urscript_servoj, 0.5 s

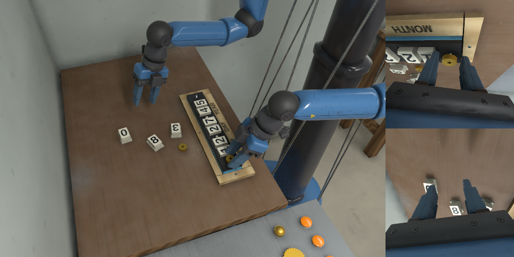R joints -7 -3 109 0 -87 -90, 487 -166 89, 33 4 -94, -94 -12 -33, 48. L joints -21 -33 123 -1 -62 1, 322 127 52, 45 -16 -88, 33 94 0, 40. Torso joints 827. Base. Camera 640 577 782, -26 -61 -75, -92 40 0
servoj([-0.1227, -0.0442, 1.8985, -0.0016, -1.5167, -1.5748]) # right
rq_move(124) # right
servoj([-0.3623, -0.5727, 2.1455, -0.0124, -1.0811, 0.0260]) # left
rq_move(148) # left
set_torso([0.827])
set_base([0.000, 0.000, 0.0000])

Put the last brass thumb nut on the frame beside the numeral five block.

servoj([-0.1860, -0.0351, 1.8912, -0.0147, -1.5512, -1.5707]) # right
rq_move(127) # right
servoj([-0.3599, -0.5820, 2.2042, -0.0105, -1.1480, 0.0223]) # left
rq_move(147) # left
set_base([0.000, 0.000, 0.0002])
